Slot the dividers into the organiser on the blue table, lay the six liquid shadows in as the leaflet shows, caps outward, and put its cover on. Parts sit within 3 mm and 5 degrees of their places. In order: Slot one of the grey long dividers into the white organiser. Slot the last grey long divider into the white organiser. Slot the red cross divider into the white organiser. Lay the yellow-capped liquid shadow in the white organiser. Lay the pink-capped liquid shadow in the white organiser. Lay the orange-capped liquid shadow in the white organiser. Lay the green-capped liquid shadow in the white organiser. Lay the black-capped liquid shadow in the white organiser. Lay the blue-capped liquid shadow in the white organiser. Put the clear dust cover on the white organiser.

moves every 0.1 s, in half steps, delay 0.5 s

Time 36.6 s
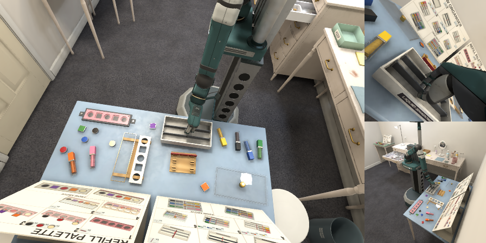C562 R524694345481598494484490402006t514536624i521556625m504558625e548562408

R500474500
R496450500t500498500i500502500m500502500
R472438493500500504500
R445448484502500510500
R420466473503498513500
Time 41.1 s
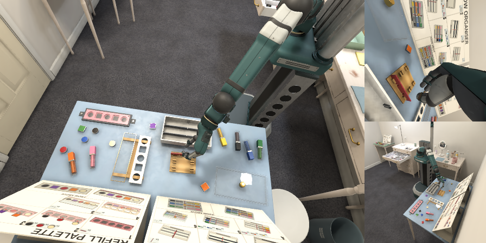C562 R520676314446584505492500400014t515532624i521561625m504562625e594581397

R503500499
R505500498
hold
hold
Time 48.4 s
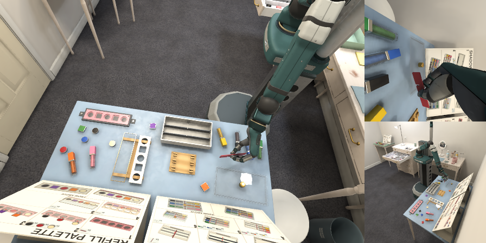C562 R569680311439578486528504404000t515539624i520553625m503551625e611565393

B553501511
B557501510
B561501509
B564501511
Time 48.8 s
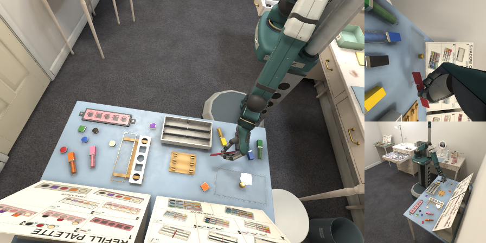C562 R557680313439578485529504404000t515539624i520553625m503551625e599565396

B568501512
B570501512
B573501512
B575501513
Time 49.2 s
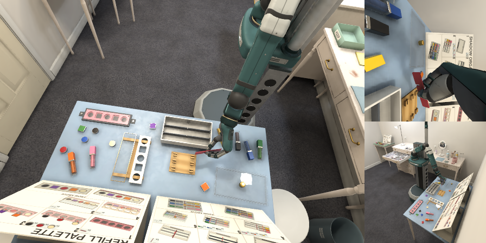C562 R541680314440578483532504405000t515539624i520553625m503551625e580565399

B576501514
B578501514
B579501514
B580501514
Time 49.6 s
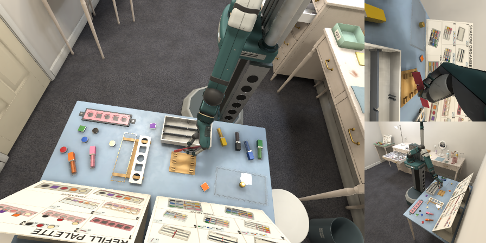C562 R519680317440578481535504407000t515539624i520553625m503551625e555565402

Rt499512496i500494498 B579501515
B579501515
B579501515
B578501514
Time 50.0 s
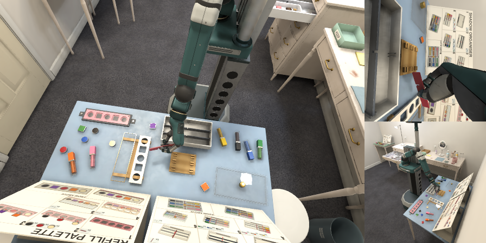C562 R494680318441578478539504408000t515539624i520553625m503551625e527565405

B577501514
B575501513
B573501513
B570501512
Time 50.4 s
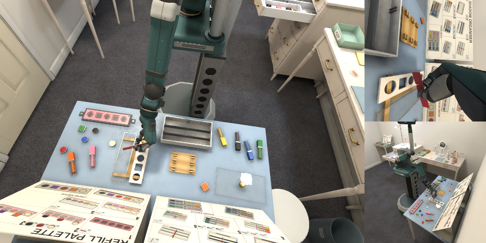C562 R468680319442578476543504410000t515539624i521554625m503551625e498565407

B567501512
B564501511
B560501511
B557501510
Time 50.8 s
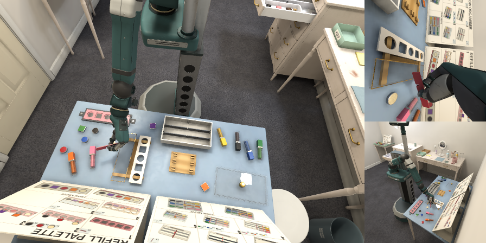C562 R446680318443578474546504411000t515539624i521554625m503551625e469565407

B552501509
B548501508
B543500507
B539500506
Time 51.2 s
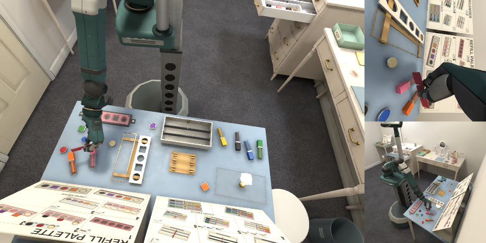C562 R421681317444578472550504413000t515539624i521554625m503551625e444565407

B534500506
B529500506
B523500504
B518500503
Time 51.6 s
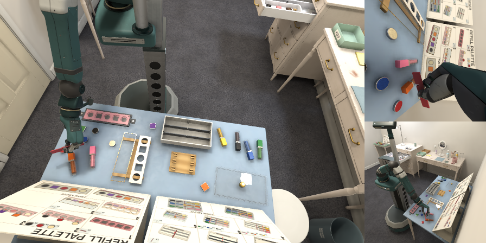C562 R404681315445578470552504415000t515539624i521554625m503551625e424565405

Rt498512496m501493496 B512500503
B506500502
B502500503
B502500509
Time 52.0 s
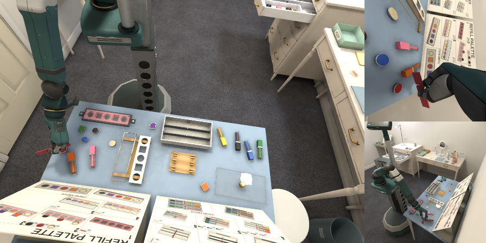C562 R392681314445578469553504416000t515539624i521554625m503551625e411565405

B503500519
B505500529
R502500501 B507500538
B509501547
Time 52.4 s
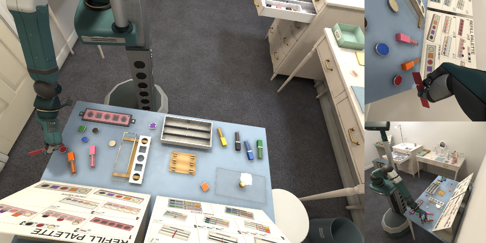C562 R387681313446578469554504416000t515539624i521553625m504551625e406565404

R502500501 B510501555
R503498499 B512501562
B513501568
B514501574
